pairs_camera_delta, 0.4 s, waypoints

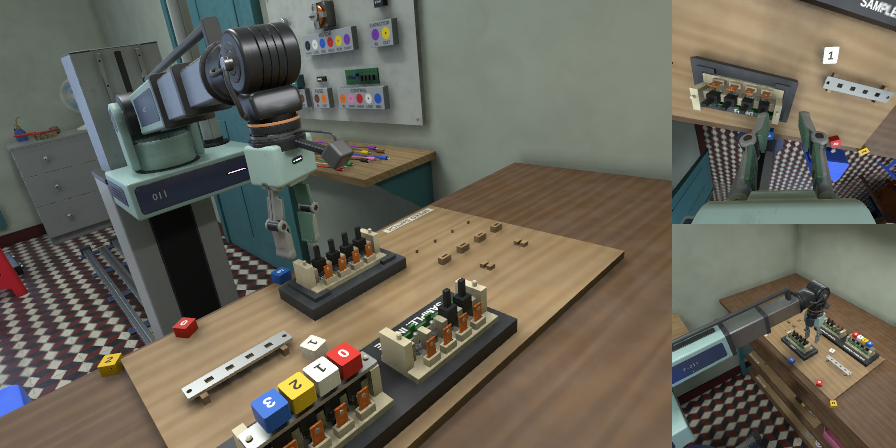R -51 20 583, 15 91 38, -58 39 -71, 38. Base. Camera 352, -15 -91 -38

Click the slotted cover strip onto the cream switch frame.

position x=-40 y=+48 z=-53 rotation rx=-5.9 ry=-36.3 rz=-15.3 | base forward=+0 left=+0 turn_left=+0.0
